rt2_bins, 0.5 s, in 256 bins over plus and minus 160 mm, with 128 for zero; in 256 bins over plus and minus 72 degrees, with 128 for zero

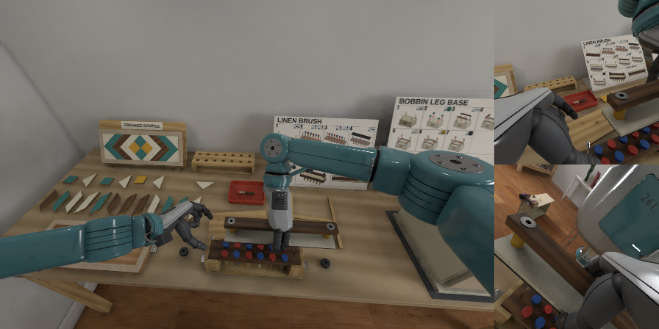R 387 -61 955, -1 0 -100, -100 1 1, 50, tips 16 14 124, 21 79 126, 5 80 125. L 390 128 951, 0 -58 -82, -100 0 0, 47, tips 15 -4 125, 16 -89 125, 6 -43 74. Base. Camera 134 5 1424, 74 4 -67, 5 -100 0

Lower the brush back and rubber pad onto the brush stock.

0 128 165 125 127 128 129 160 128 128 128 128 128 128 128 128 128 128 128 128 128 128 128 131 128 128 128 128 128 128 128 128 128 128 128 128
